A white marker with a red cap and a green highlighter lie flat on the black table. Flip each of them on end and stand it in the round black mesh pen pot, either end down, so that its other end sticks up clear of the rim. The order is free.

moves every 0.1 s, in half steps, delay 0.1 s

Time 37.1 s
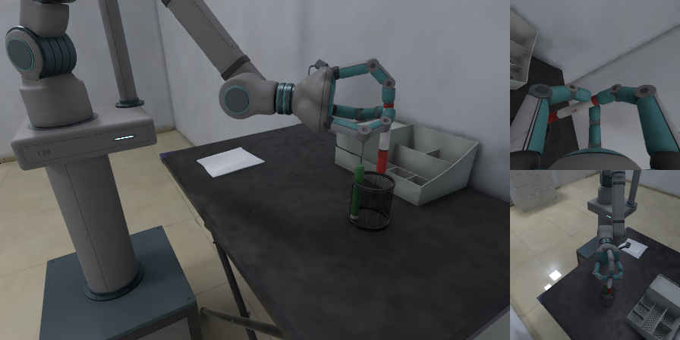C526 R561533383596505472478450416014t500482660i512507657m484509661e429453440

R502530499501502502500
R502546499
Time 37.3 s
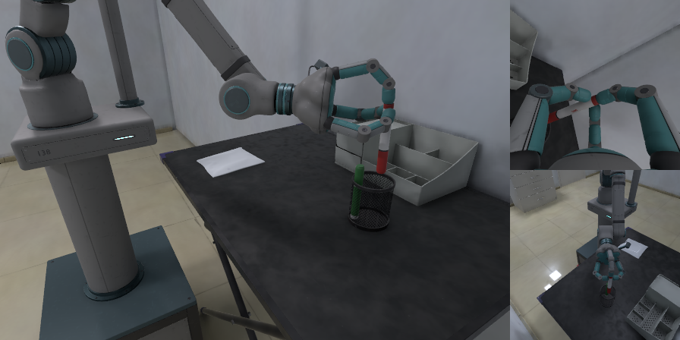C526 R561534383596505472478450416014t500482660i512507657m484509661e429454440

R502552499501500502500
R502562499499500504500
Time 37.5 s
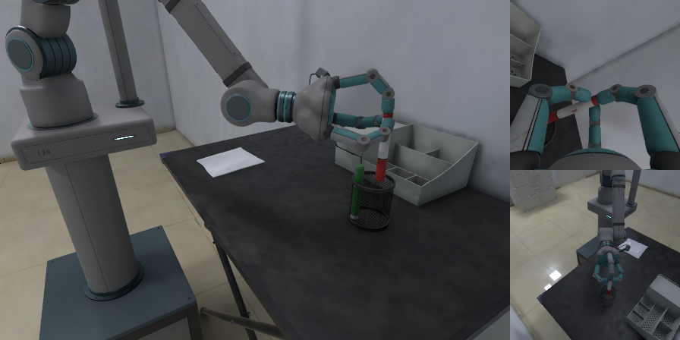C526 R562539383596506471478450416014t500482660i512507657m484509661e431457439

R504558499
R502554499
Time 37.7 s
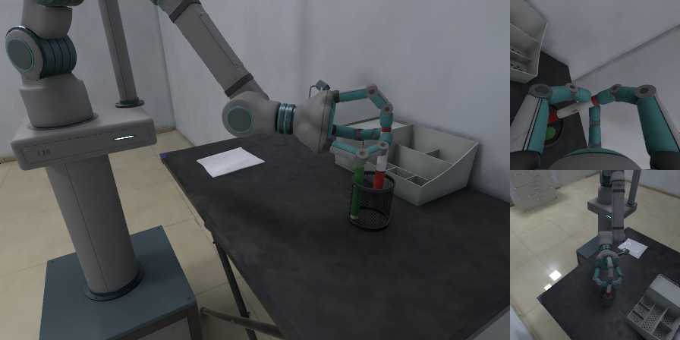C526 R562546382596507471479449416014t500482660i512507657m484509661e433460439

R500550500
R500540500
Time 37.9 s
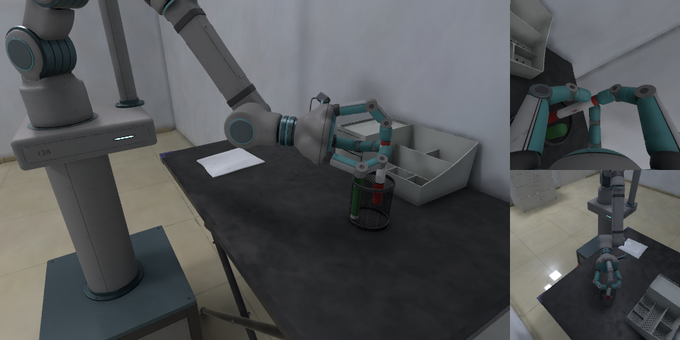C526 R562552382595508471479449417014t500482660i512507657m484509661e436465438

R500532500
R500520500
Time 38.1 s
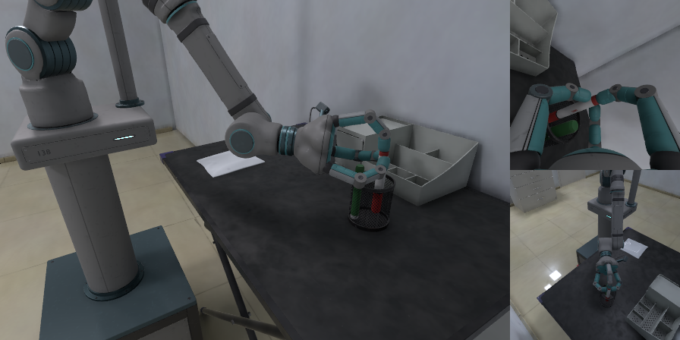C526 R562557382595508471479449417014t500482660i512507657m484509661e438468437

R500516500
R500508500
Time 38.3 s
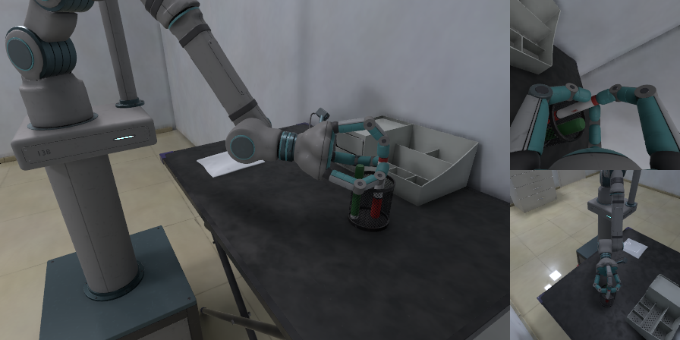C526 R562560382595508471479449417014t500482660i512507657m484509661e439470437

hold
hold
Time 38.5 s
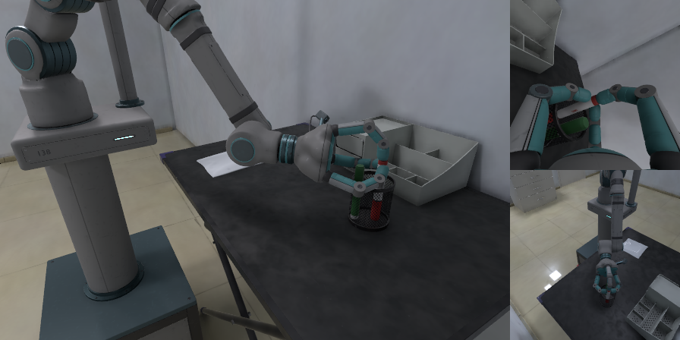C526 R562561382595508471479449417014t500482660i512507657m484509661e439471437

Rt500503499i500499500m503495497
Rt500501500m501498499
